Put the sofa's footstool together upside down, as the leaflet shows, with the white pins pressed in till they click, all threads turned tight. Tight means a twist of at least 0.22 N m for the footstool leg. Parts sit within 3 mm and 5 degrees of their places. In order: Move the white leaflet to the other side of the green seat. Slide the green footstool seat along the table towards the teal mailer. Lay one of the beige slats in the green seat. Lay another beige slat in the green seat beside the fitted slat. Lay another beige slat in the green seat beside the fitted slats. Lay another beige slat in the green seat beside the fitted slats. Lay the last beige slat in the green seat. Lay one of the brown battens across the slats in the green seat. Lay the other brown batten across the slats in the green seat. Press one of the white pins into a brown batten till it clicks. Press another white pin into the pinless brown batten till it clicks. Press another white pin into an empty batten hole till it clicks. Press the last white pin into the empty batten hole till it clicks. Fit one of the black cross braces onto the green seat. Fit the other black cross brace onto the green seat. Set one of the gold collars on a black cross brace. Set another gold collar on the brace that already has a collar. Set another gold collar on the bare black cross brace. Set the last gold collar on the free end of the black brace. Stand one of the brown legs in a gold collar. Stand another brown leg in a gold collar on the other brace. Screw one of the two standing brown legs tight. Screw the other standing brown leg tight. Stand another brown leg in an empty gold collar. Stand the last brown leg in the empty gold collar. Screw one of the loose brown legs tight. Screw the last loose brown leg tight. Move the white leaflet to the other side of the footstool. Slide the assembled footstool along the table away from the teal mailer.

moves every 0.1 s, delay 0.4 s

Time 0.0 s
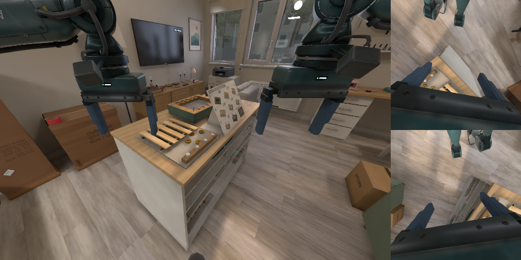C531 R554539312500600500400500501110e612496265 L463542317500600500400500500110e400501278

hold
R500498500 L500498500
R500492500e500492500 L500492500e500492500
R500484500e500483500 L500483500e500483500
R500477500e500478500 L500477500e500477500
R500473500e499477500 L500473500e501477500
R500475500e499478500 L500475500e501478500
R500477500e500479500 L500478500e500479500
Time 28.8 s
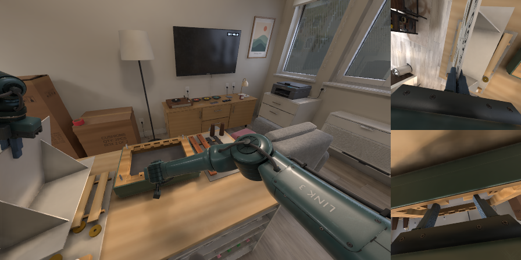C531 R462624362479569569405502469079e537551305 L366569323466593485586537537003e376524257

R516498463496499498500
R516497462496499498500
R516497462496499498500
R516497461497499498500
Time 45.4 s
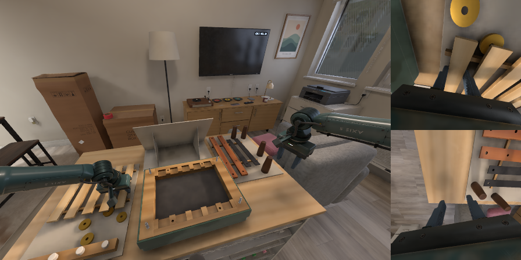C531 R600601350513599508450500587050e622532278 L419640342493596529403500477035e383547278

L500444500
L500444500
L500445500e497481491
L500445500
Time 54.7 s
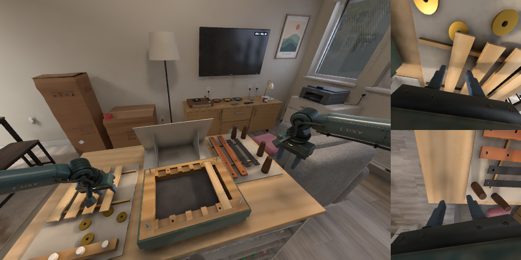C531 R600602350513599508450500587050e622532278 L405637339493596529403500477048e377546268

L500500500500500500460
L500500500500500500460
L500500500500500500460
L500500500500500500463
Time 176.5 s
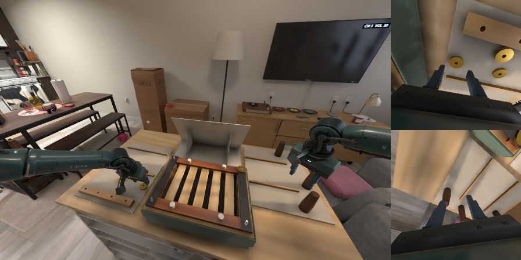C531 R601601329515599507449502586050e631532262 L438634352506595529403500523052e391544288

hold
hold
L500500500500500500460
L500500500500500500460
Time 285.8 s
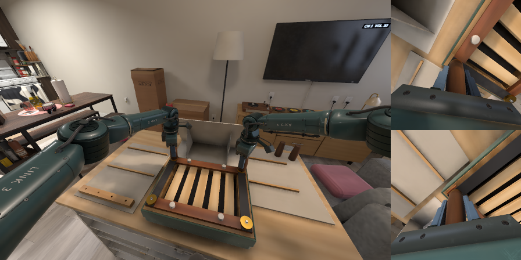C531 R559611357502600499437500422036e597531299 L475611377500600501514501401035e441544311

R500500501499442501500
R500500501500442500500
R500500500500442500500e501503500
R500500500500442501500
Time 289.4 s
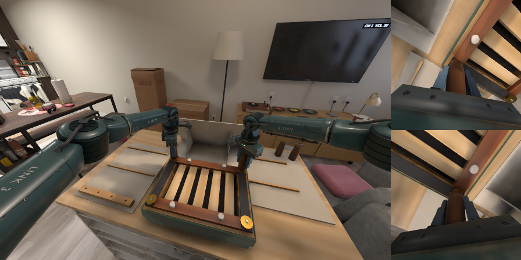C531 R559611357501600499457501590036e601538298 L475611377500600501513501401035e441544310

R501501500500558499500e498495501
R501501499500558499500
R501501499500557499500
R501501499500557498500
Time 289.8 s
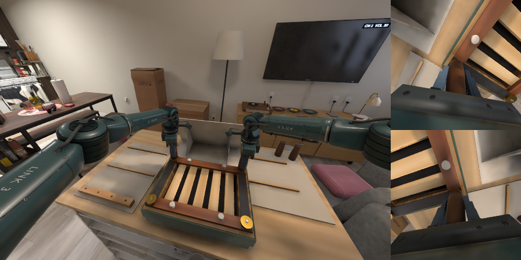C531 R559611357501600499538500592036e600538299 L475611377500600501513501401035e441544310

R501501499500558498500
R501501499500558498500e497494501
R501501499499557498500
R500501499499557499500
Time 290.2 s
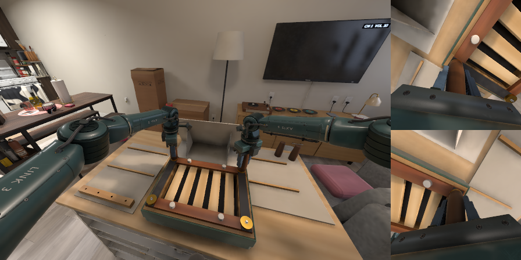C531 R559611357501600499594500533036e600537299 L475611377500600501513501401035e441544310

R500501499499558498500
R500501499499558498500
R500501499499557499500e496493501
R500501499499557499500
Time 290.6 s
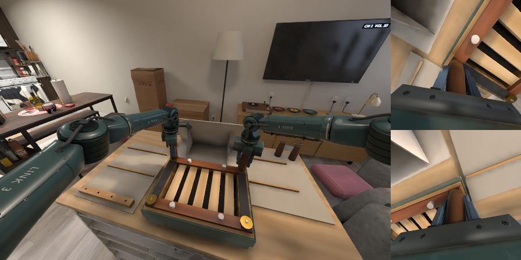C531 R559611357501600500583499444036e599534299 L475611377500600501513501401035e441544310

R500501499499558499500
R500501500500558500500
R500501500500554500500
R500501500500534500500
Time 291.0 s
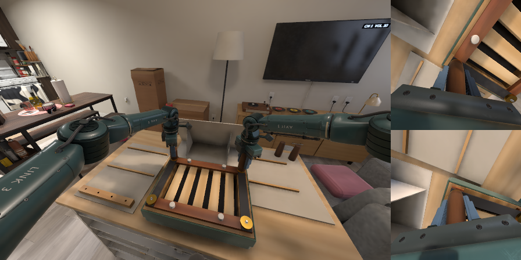C531 R559611357502600500524499403036e599533299 L475611377500600501513501401035e441544310

R500501500500513500500
hold
hold
R500501500500477500510
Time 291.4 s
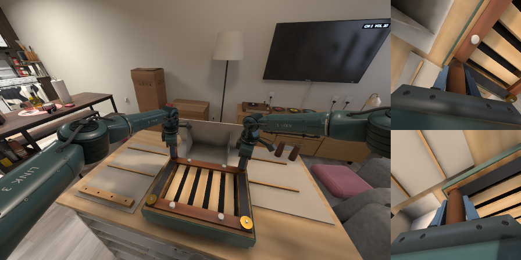C531 R559611357502600499440500420036e597531299 L475611377500600501513501401035e441544311

R500501500499453500500
R500500500499443500500
R500499501500443501500e501502500
R500499501500443501500
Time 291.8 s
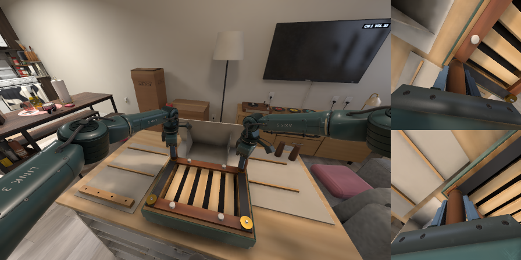C531 R559611357502600499436500423036e597531299 L475611377500600501513501401035e441544310

R500500501500442501500
R500500500500442501500
R500501500500442500500
R500500500500443500500
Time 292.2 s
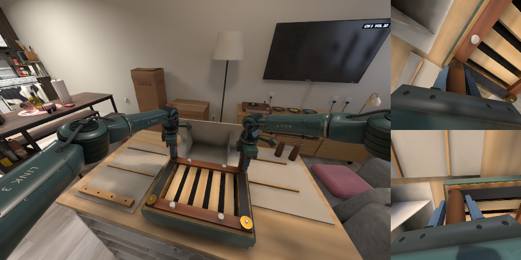C531 R559612357502600499504499400046e598533299 L475611377500600501513501401035e441544310

R500500501500443501500
R500500500499443501500e500501500
R500501500499442500500
R500500501500442500500
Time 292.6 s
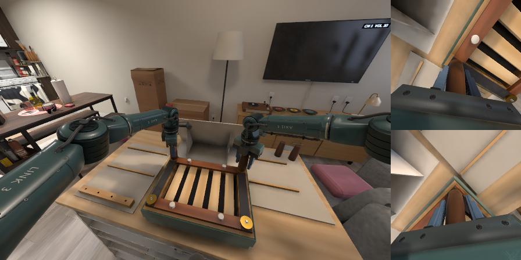C531 R559612357502600499584498445046e599535299 L475611377500600501512501401035e441544311

R500500500500443501500
R500500500500443501500
R500500500500442501500
R500501500499442500500
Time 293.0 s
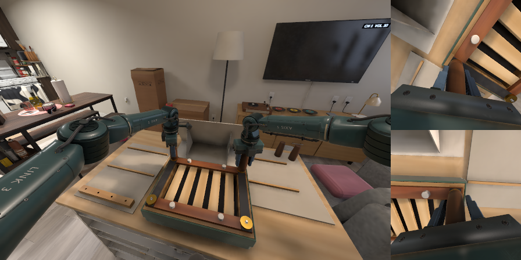C531 R559612357502600499597498525046e599536299 L475611377500600501512501401035e441544310

R500500501499443500500e499500500
R499500501500443501500
R500500500500442501500
R501501500499442501500
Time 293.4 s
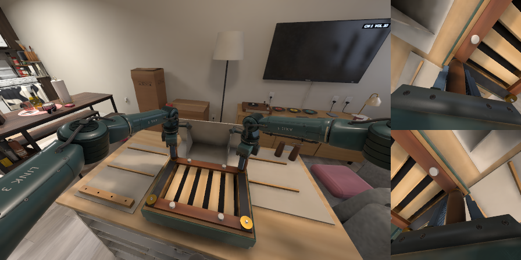C531 R559612357502600499546500589046e600538299 L475611377500600501512501401035e441544310

R500500500499443500500
R500500500500443500500
R500500500500442501500e500501501
R500500501499442501500
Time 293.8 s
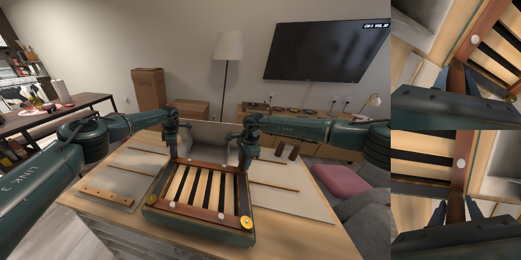C531 R559611357502600499475501597046e601539299 L475611377500600501512501401035e441544311

R500500501500443501500
R500501500500443500500
R500500500500450500485
R499500500500488500500
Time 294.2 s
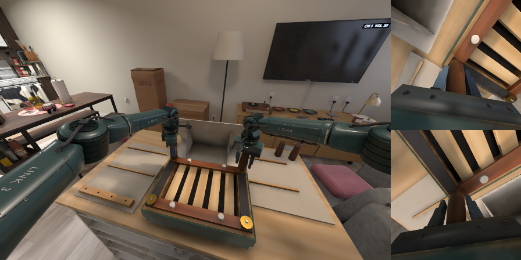C531 R559612357502600499407502537046e601541298 L475612377500600501512501401035e441544310

R500501500500531500500e499495500
R501501501500553499500
R501501501500558499500
R501501501500558499494
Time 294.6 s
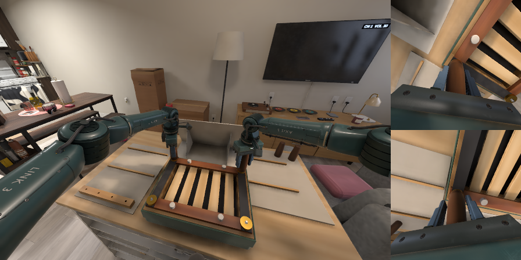C531 R559612357502600499405502469044e601542298 L475612377500600501512501401035e441545311

R501501501500558499500
R501501500500558499500
R501501500500558499500
R501501500500557498500
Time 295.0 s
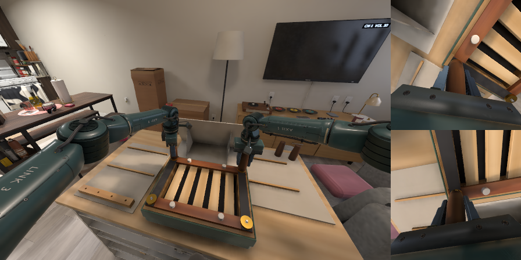C531 R559611357502600499404502528036e601539299 L475610377500600501512501401035e441544311

R501501500500557498500e498495501
R501501500500558499500
R501501500500558499500
R501501500500558499500
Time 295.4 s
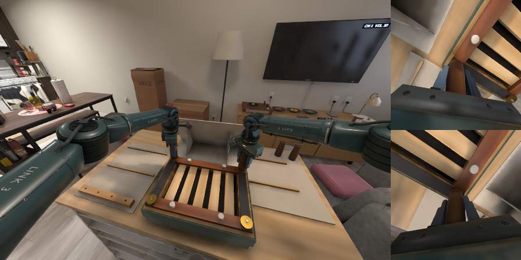C531 R559611357501600499457501590036e601539298 L475611377500600501512501401035e441544310

R501501500500558499500e499494499
R501501499500558499500
R501501499500557499500
R501501499500557499500
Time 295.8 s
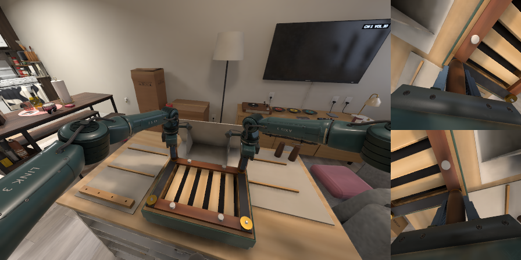C531 R559612357502600499538500592036e600539299 L475612377500600501512501401035e441545311

R501501499500558498500
R501501499500558498500
R501501499499557498500
R500501499499557499500e496494502
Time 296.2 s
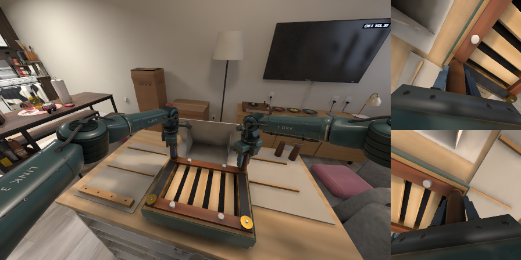C531 R559611357501600499594499534036e600536299 L475611377500600501512501401035e441544310

R500501499499558499500
R500501499499558499500
R500501499499557499500
R500501499499557499500
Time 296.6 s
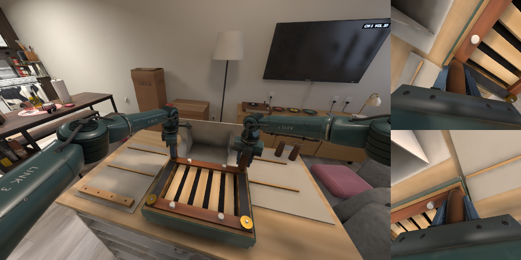C531 R559611357501600500588499453036e600535299 L475611377500600501512501401035e441544310

R500501499499558499500
R500501500499559499500e494493502
R500502500500556499504
R500502500500537500500
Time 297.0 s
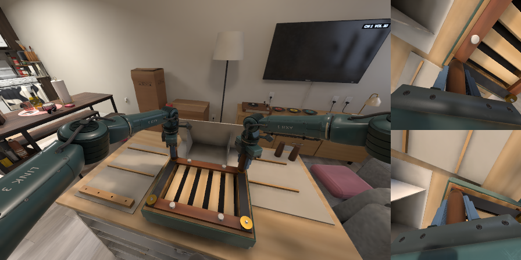C531 R559612357501600500525500403036e599534299 L475611377500600501512501401035e441544311

R501502500500515500500
hold
R500501500
R500501500499501500504
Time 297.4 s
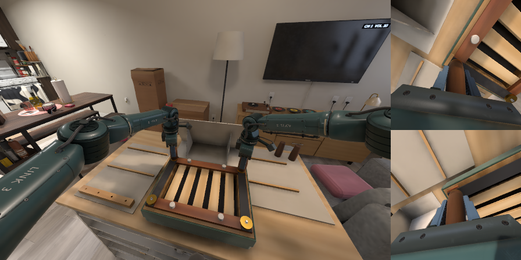C531 R559612357502600499447501415037e597531300 L475611377500600501512501401035e441544311

hold
hold
R500501500500477500510
R500501500500454501500
R500501500499443501500
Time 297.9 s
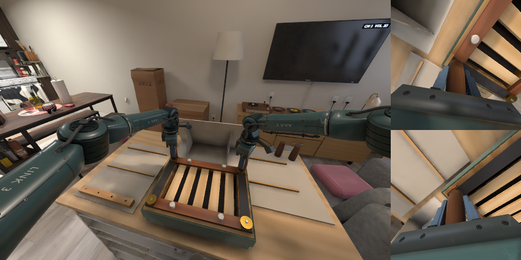C531 R559612357502600499437501423036e597531299 L475611377500600501512501401035e441544311

R501500501499443501500
R500500501500443501500
R500500500500443500500
R499500500500442500500e500500500
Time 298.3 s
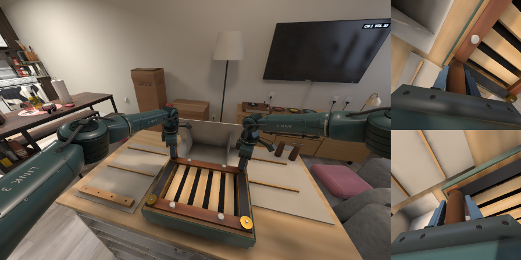C531 R559612357502600499464500407046e598532299 L475611377500600501512501401035e441544311

R500500501500442501500
R500500501500443501500
R500500500499443500500
R500500500499442500500
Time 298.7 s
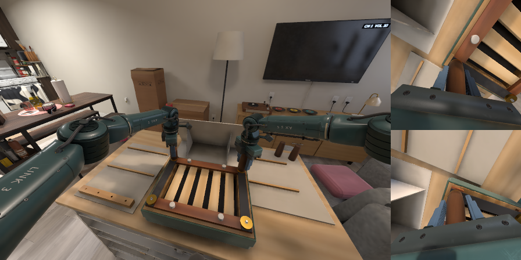C531 R559612357502600499545498410046e599535299 L475611377500600501512501401035e441544311

R500500500500442501500
R501501501500443501500
R500501500500443501500
R500500500499443500500e500499499
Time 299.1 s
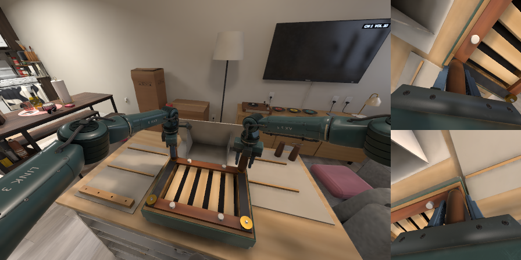C531 R559612357502600499596498473046e599536299 L475611377500600501512501401035e441544311

R500500500500442500500
R499500501500442501500
R500501500499443501500
R500500501499443500500
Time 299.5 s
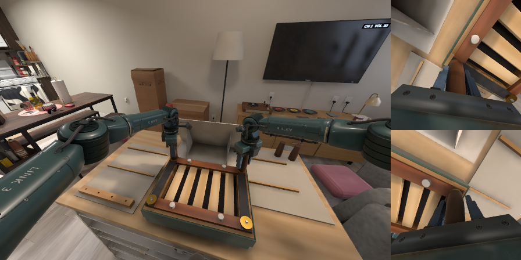C531 R559612357502600499585499553046e600538299 L475611377500600501512501401035e441544311

R500500501500443500500
R500500500500442501500e501501500
R500500500499442501500
R500500500499443500500
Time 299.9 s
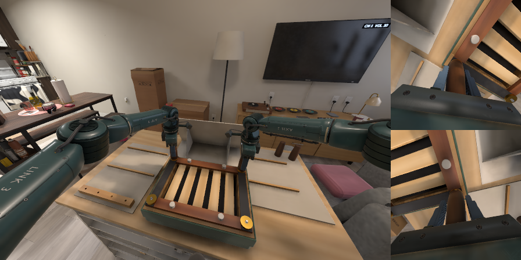C531 R559612357502600499517501599046e600538299 L475611377500600501512501401035e441544311

R500501500500443500500
R500500500500442501500
R500500500499442501500
R500501501499443500500e499499500
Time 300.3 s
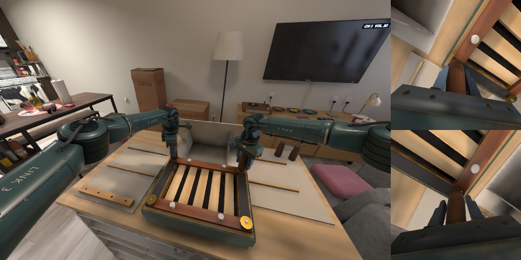C531 R559612357502600499438502579046e601540299 L475611377500600501512501401035e441544311

R500501501500450500460
R500500501500487500460
R500500500500528500460
R501500500500549500490
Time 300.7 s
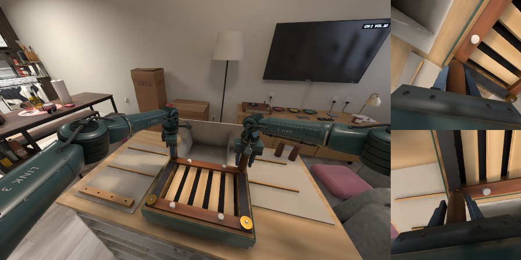C531 R559612357502600499400502507046e601541298 L475611377500600501512501401035e441544311

R501501500500554500490
R501501501500555499490
R501501501500556499500e498495501
R501501500500556499500
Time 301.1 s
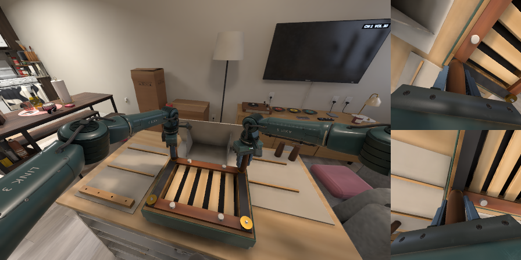C531 R559612357502600499400502494036e601541299 L475611377500600501512501401035e441544311

R501502500500556499500
R501502500500556499500
R501502500500556499500
R500502500500555499500
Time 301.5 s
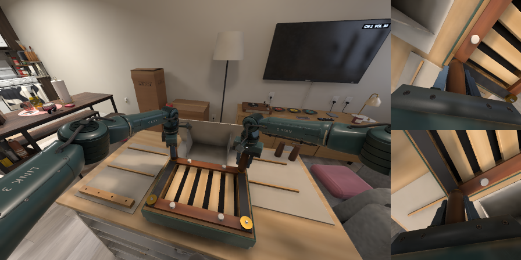C531 R559612357501600499418502557036e601540299 L475611377500600501512501401035e441544311

R500503500500556499500
R500503500500556500500e499495500
R500503500500556500500
R500503500500556499500
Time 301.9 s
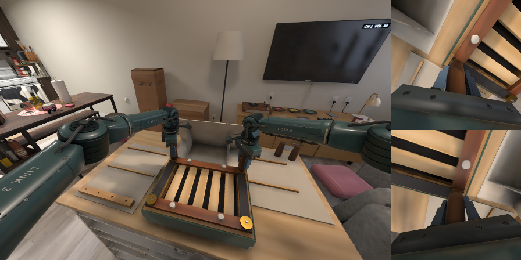C531 R559612357502600499481501598036e601539299 L475611377500600501512501401035e441544311

R500503500500552499500
R500503500500534500500
R501503500500515500500
hold
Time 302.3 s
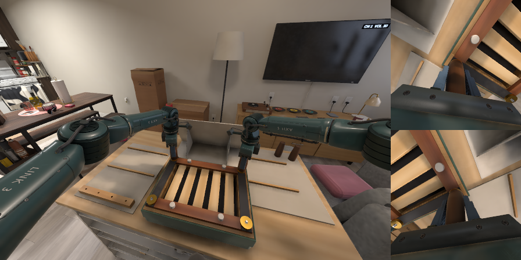C531 R559612357502600499562500578036e600538299 L475611377500600501512501401035e441544311

hold
R500503500500501500515 L500502500499501500515
hold
hold
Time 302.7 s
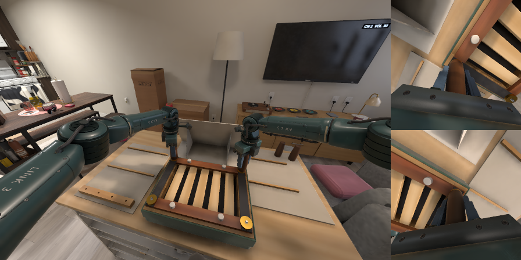C531 R559612357502600499587499549036e600537299 L475611377500600501512501401035e441544311

R500500500500501500500
R500499500
hold
hold
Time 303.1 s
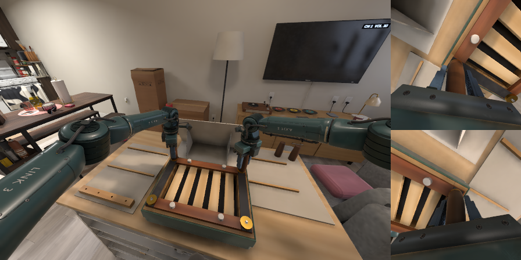C531 R559612357502600499588499548049e600537299 L475612376500600500512500401050e441545310

hold
R500485500 L500485500
R500468500 L500469499
R501454500500499500500 L498454499500500499500
R504449500500498499500 L494449497
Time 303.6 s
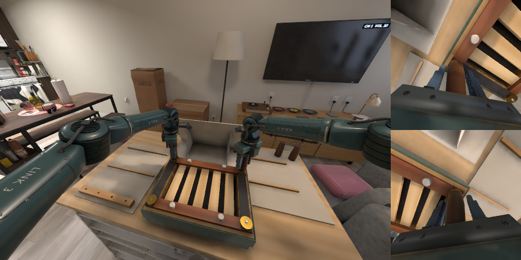C531 R559612357502600499588499547050e600537299 L475612376500600500511500401050e441545310

R513452500499493497500 L483454491500501498500
R524460501499488494506 L470465483500502498500
R531477502498485493500 L458483477499503498500
R535493502498483492500e505492494 L453498475499503497500
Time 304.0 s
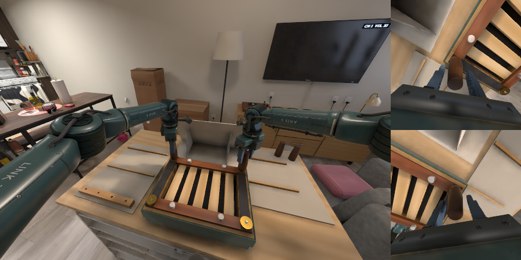C531 R560598357502600499588499548050e601530297 L474598376500600500512500401050e438536310

R537502502498482492500e507496494 L451507474500503497500e444498476
R536502503499482492500 L451507474500503498500
R537502502499483492500 L452507473500503498500
R537503503499483491500 L452509474500503498500
